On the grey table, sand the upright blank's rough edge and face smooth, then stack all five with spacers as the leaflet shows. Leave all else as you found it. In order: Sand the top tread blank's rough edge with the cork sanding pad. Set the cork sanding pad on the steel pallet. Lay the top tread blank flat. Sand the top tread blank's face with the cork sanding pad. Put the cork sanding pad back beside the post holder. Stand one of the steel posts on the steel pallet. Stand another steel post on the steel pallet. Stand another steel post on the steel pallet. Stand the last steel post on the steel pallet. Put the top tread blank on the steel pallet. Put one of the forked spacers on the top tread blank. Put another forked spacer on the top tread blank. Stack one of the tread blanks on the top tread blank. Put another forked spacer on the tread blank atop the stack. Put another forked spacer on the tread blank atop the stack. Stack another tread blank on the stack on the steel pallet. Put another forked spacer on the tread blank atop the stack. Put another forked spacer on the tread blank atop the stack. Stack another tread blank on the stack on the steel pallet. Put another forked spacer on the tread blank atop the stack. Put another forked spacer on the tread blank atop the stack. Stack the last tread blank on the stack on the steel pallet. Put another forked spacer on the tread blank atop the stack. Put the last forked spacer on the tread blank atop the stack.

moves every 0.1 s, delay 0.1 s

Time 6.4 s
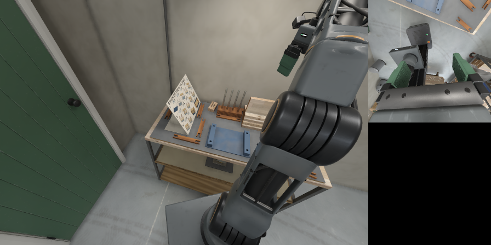C546 R581549347500600500598500521094e544543285 E488546

B505500555
B504500546
B503500535
B502500524
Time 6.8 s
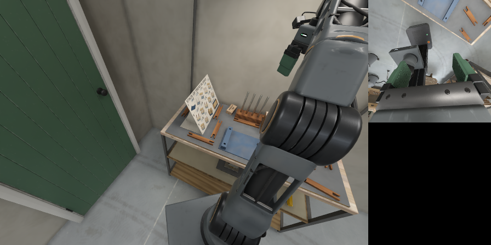C546 R581549347500600500598500521094e544543286 E488546

R501500499 B501500513
R501500499
hold
hold
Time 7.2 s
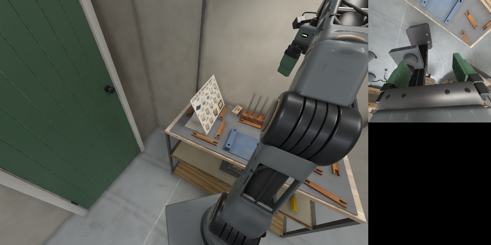C546 R582549347500600500598500521094e543543286 E488546

hold
hold
B503500494
B509500483
